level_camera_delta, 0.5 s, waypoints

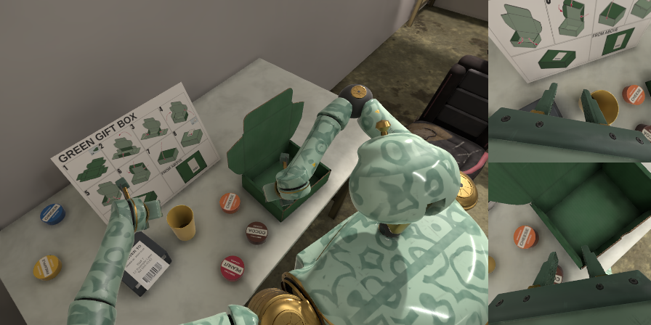R 93 801 499, -11 91 41, 96 -1 27, 45. L -299 769 423, -14 84 52, 97 0 25, 45. Base. Camera 1835, -1 79 62, 100 1 0

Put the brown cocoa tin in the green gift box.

R501501501500501500500 L500501501499499500500 B501565461
